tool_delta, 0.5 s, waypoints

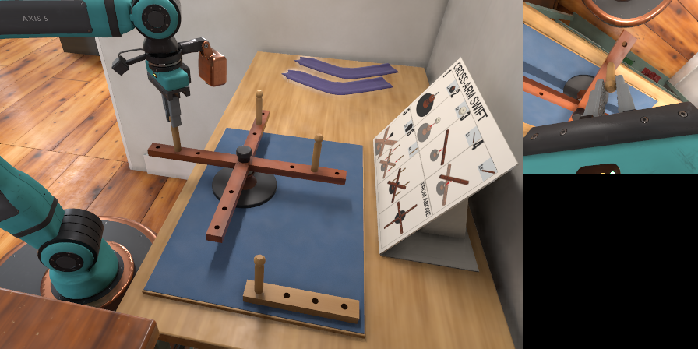R -185 432 703, 0 100 0, -56 0 83, 17. Camera 609, 1 64 77, 100 -2 0

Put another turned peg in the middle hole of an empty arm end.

R500501501500500500519
